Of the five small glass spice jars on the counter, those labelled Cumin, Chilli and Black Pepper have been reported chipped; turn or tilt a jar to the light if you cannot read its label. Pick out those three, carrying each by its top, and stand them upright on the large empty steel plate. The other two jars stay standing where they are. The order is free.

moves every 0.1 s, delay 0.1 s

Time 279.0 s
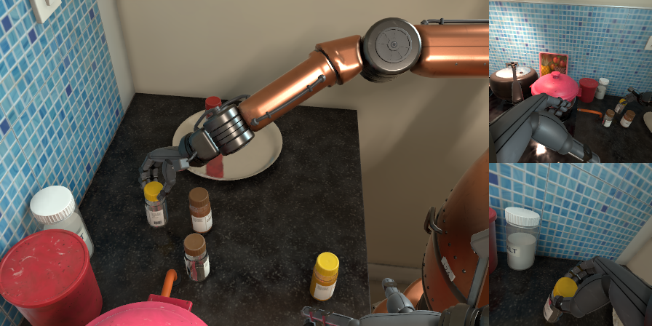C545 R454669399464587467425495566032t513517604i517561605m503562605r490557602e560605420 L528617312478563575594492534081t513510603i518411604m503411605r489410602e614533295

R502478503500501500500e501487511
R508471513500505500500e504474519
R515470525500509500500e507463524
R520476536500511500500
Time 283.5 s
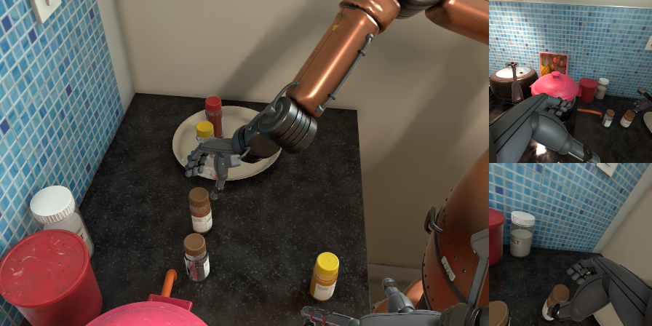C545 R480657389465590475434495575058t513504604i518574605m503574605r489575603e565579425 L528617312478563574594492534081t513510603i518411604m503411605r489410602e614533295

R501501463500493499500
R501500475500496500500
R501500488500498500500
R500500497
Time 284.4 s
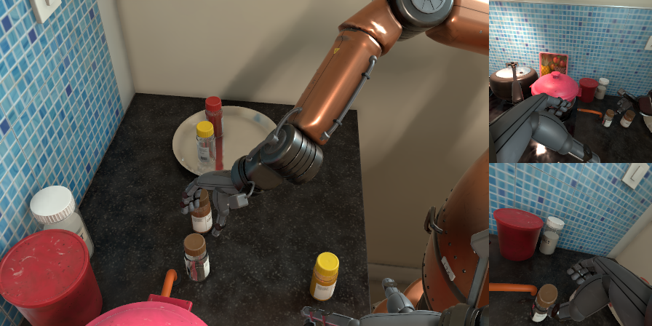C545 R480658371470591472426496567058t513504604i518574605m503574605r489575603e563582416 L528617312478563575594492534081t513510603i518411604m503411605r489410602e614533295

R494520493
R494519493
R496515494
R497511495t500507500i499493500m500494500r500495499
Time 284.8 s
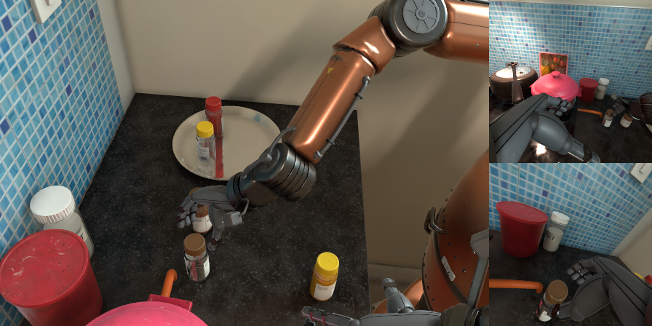C545 R478665369470591472426496567058t513504604i518574605m503574605r489575603e561588412 L528617312478563575594492534081t513510603i518411604m503411605r489410602e614533295

R498507497t500513500i499487500m500488500r500489499
Rm500488500r500489500
R500500500t500512500i500489500m500489500r500488500
Rt500504500i500498500m500499500r500493500
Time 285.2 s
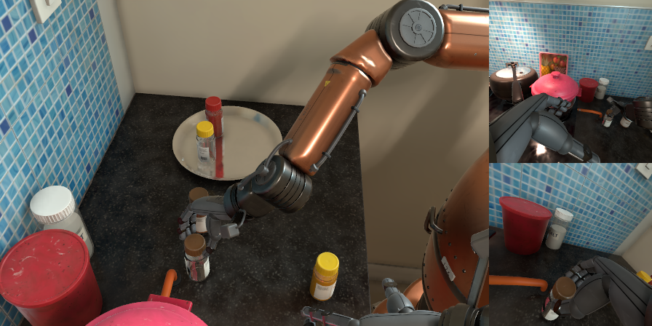C545 R477669367470591472426496567036t513515604i517563605m503563605r489565602e561592410 L528617312478563575594492534081t513510603i518411604m503411605r489410602e614533295

R500500500t501511498i500495499m500499499r500496500
Rt501519495i500491497m500497498
Rt501519495i500489497m500495498
Rt501519495i500486497m501492498r500497500
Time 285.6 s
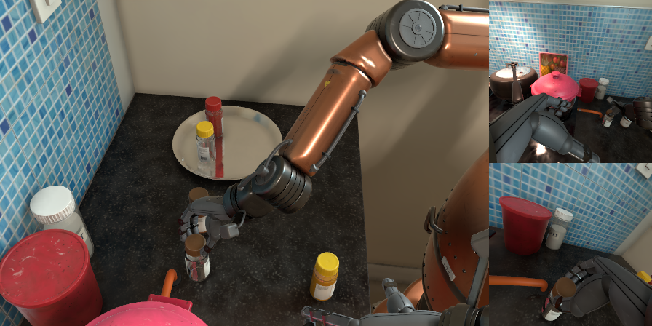C545 R477669367470591472426496567033t513518604i518563605m503564605r489560602e561592410 L528617312478563575594492534081t513510603i518411604m503411605r489410602e614533295

Rm501491498
hold
Rt502519495
R500497501
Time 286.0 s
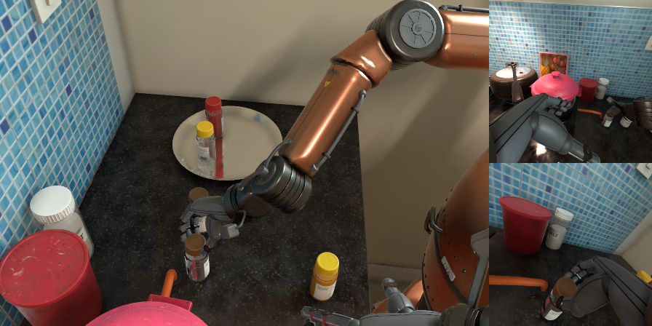C545 R477669367470591472426496567032t513518604i519562605m503563605r489557602e561592409 L528617312478563575594492534081t513510603i518411604m503411605r489410602e614533295

R501488501
R503476503
R511468511500503500500
R520467522500506500500e509467524
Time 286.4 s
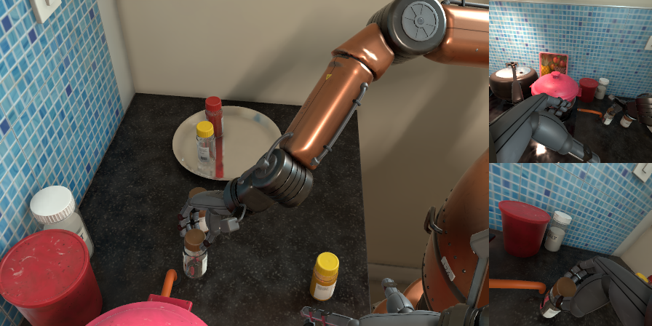C545 R477664368469591472426496567032t513518604i519562605m503563605r489557602e561588411 L528617312478563575594492534081t513510603i518411604m503411605r489410602e614533295

R528477533500507500500
R531489541500508500500
R528497545500510499500
R523499548500510499500
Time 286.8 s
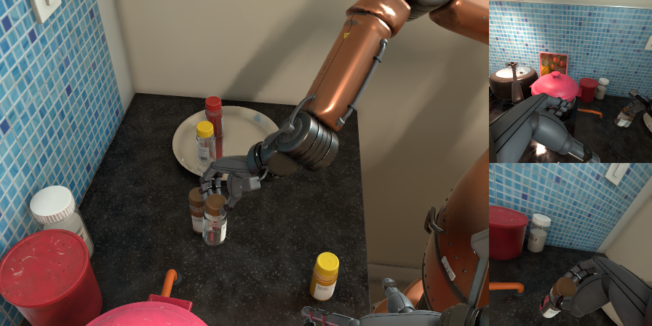C545 R488654381467591475433496574032t513518604i519561605m504563605r489557602e566574422 L528617312478563575594492534081t513510603i518411604m503411605r489410602e614533295

R518499550500509500500
R514499552500509500500
R510500553501509499500
R507500553501509499500
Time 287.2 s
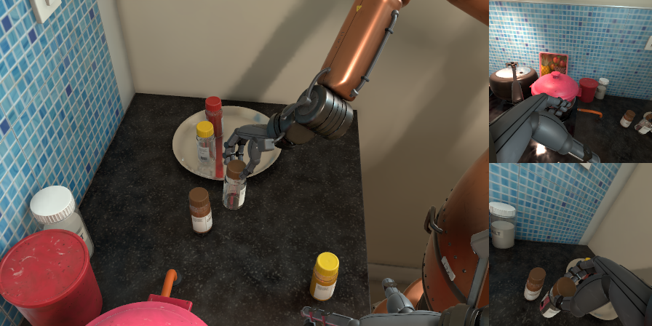C545 R496654402463591480445496583032t513518604i519561605m504563605r489557602e572568434 L528617312478563575594492534081t513510603i518411604m503411605r489410602e614533295

R506499552500509500500e513496525
R505499553500510500500
R504501553500509500500
R503503552500509500500
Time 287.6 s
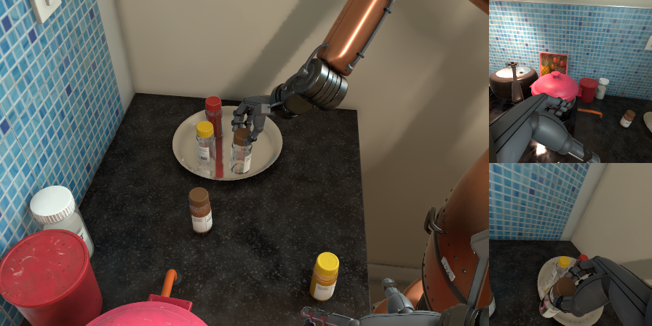C545 R499654428461591486458496591032t513518604i519561605m504563605r489557602e578565447 L528617312478563575594492534081t513510603i518411604m503411605r489410602e614533295

R503506547500509500500t503520495
R503510542500508500500
R502515534500506500500
R502520525500504500500
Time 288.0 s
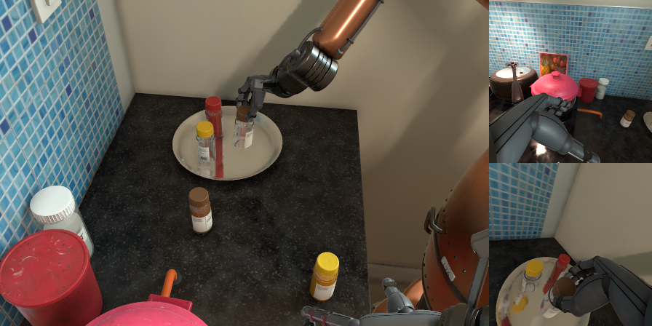C545 R500657446460591490469496595032t514518604i519561605m504563605r489557602e580567452 L528617312478563575594492534081t513510603i518411604m503411605r489410602e614533295

R501521514
R500519506
R501515501
R501509500
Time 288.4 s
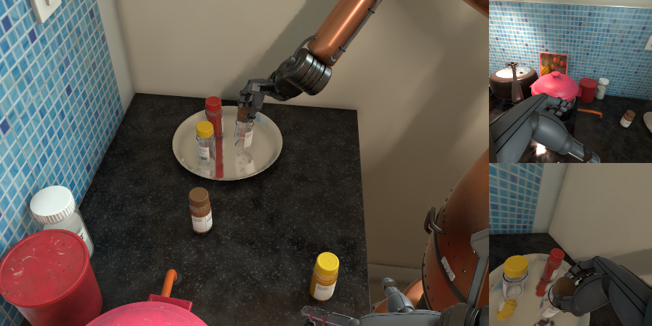C545 R500666454460591492472496596031t514518604i519561605m504563605r489557602e579572454 L528617312478563575594492534081t513510603i518411604m503411605r489410602e614533295

R500504500
hold
hold
R501500499t500515496i499490498m500495499
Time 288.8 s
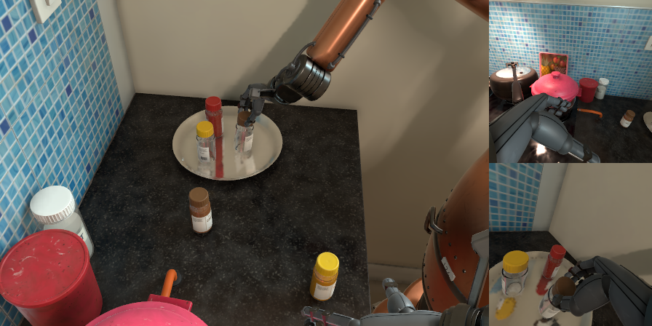C545 R500668454460591492472496596031t515518604i519561605m504562605r489557602e578574455 L528617312478563575594492534081t513510603i518411604m503411605r489410602e614533295

R501499499t500505499i499497500m500498500
Rt500499500i500501500m500501500r500501500
R500498500t500497500i500503500m500503500r500504500
R500497500t500495500i501505500m500505500r500506500
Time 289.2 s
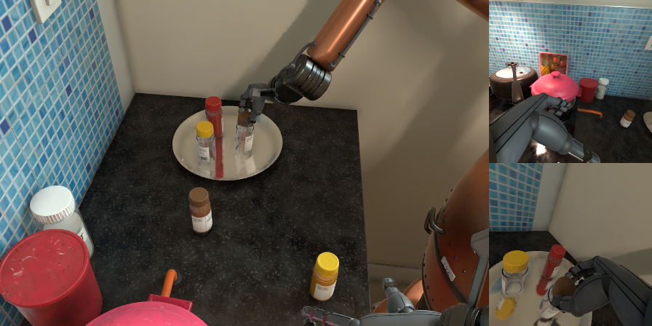C545 R500668454460591492472496596034t515516604i518563605m503563605r489557602e578574455 L528617312478563575594492534081t513510603i518411604m503411605r489410602e614533295

R500494500t499484500i500515500m500515500r500517500
R500486499t498486500m500511500r500516500
R501477498t498490500i499508500r500513500
R505466494t498497500
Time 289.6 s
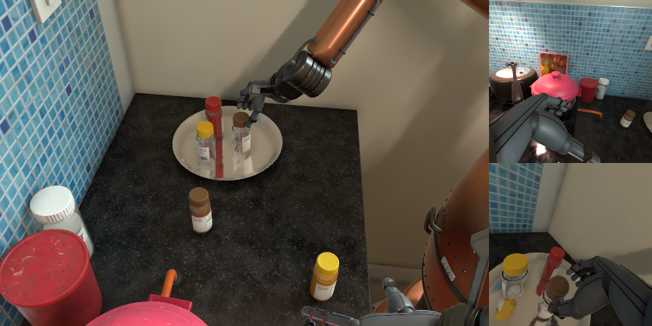C545 R500665454460591492472496596057t514505605i519575606m503575605r489571602e579572454 L528617312478563575594492534081t513510603i518411604m503411605r489410602e614533295

R510458489t499500500
R513458484
R515465481
R513475483
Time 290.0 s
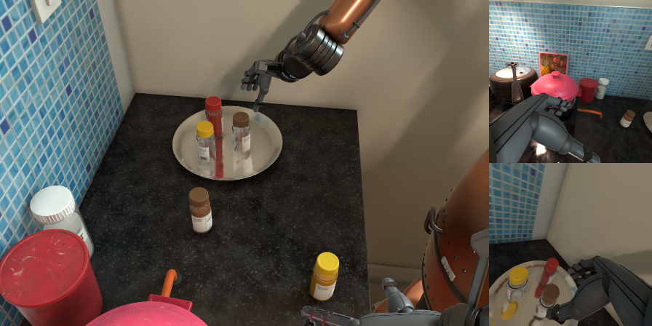C545 R504649449460591492472496596062t513502605i518577606m503576605r489576602e585560452 L528617312478563575594492534081t513510603i518411604m503411605r489410602e614533295

R509483488
R505492494
hold
hold
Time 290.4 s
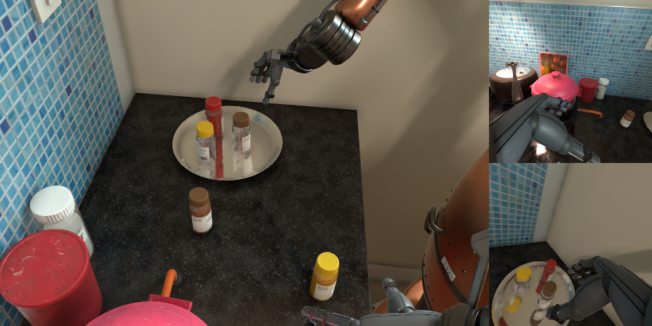C545 R508641444460591492472496596062t513502605i518576606m503576605r489576602e590554450 L528617312478563575594492534081t513510603i518411604m503411605r489410602e614533295

hold
hold
hold
hold
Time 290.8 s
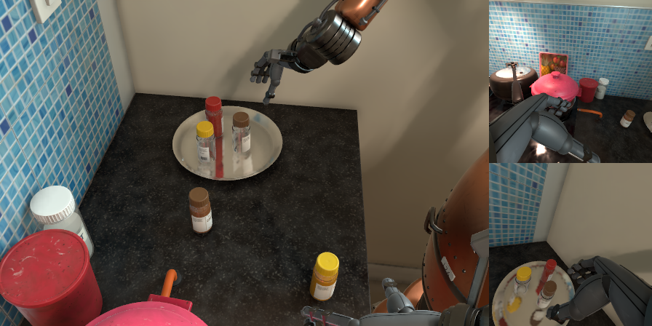C545 R508641444460591492472497596062t513502605i518576606m503576605r489576602e590554450 L528617312478563575594492534081t513510603i518411604m503411605r489410602e614533295

hold
hold
hold
hold
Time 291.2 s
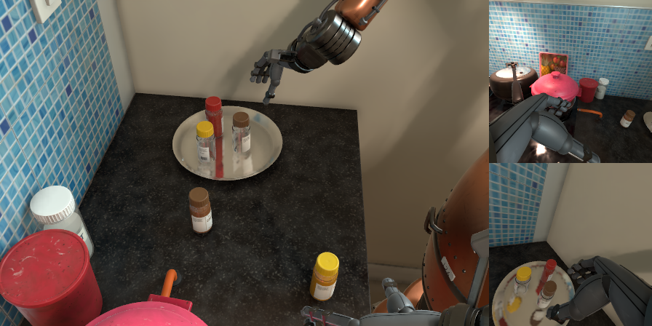C545 R508641444460591492472497596062t513502605i518576606m503576605r489576602e590554450 L528617312478563575594492534081t513510603i518411604m503411605r489410602e614533295

done
